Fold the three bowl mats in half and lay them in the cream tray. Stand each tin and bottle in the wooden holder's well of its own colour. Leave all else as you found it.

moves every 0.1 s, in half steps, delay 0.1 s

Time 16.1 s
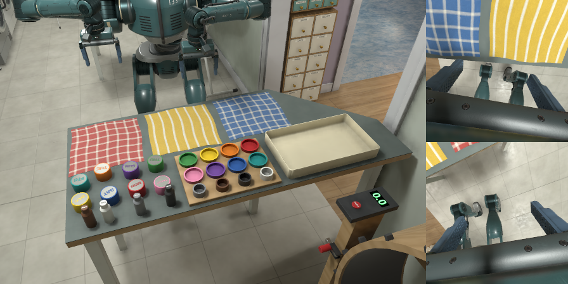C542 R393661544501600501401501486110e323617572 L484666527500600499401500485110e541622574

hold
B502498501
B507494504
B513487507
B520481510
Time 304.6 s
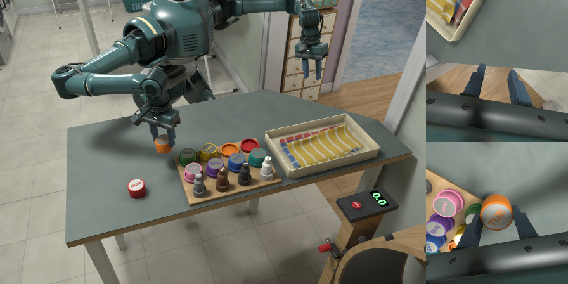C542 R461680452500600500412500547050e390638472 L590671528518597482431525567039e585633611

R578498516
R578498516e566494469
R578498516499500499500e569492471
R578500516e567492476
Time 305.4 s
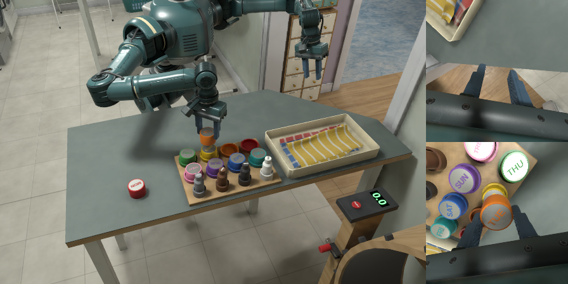C542 R496680459500600500412500547050e421636460 L590671528518597482431525567039e585632611

R564508514e561500494
R554510513e552502497
R540510510e540502499
R528508505
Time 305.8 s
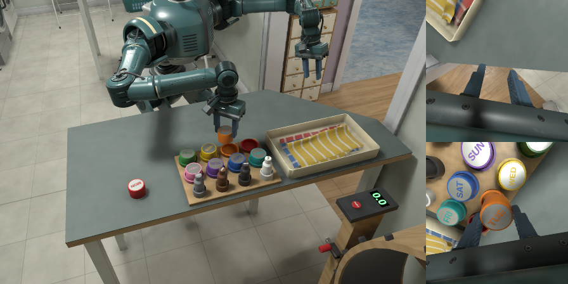C542 R508682462500600500412500547050e433636460 L590671528518597482431525567039e585633611

R514504502
hold
hold
R500504500
R500508500
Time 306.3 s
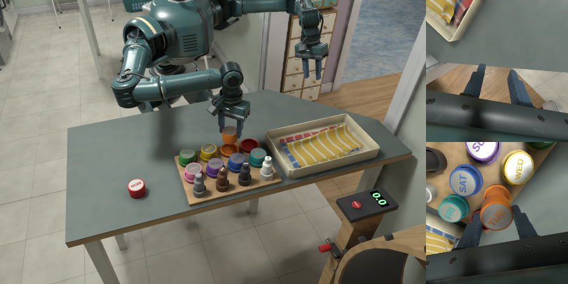C542 R510683462500600500412500547050e435637460 L590671528518597482431525567039e585633611

R500512500
R500516500
R499520499
R497520500
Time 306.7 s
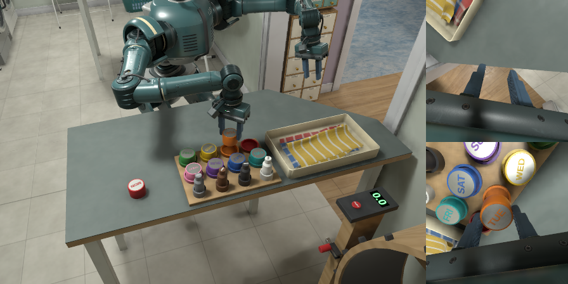C542 R510686462500600500412500547050e435638460 L590671528518597482431525567039e585633611

R499520501
R500518500
R500512500
R499508499
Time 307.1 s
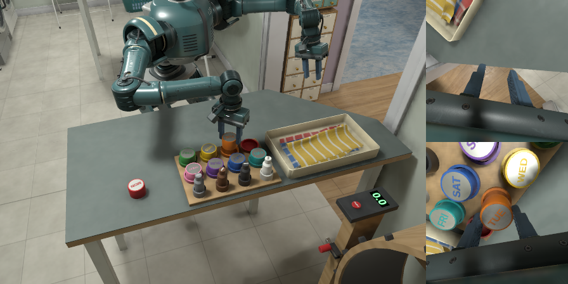C542 R509690462500600500412500547050e434640460 L590671528518597482431525567039e585633611

hold
R500502500
hold
hold
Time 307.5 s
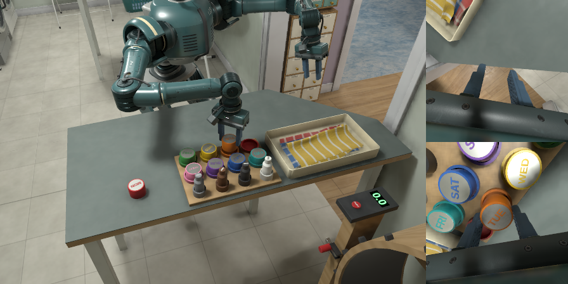C542 R509691462500600500412500547050e434640460 L590671528518597482431525567039e585633611

hold
R501500499
R501502499
R500504500
R500504500
R500504500
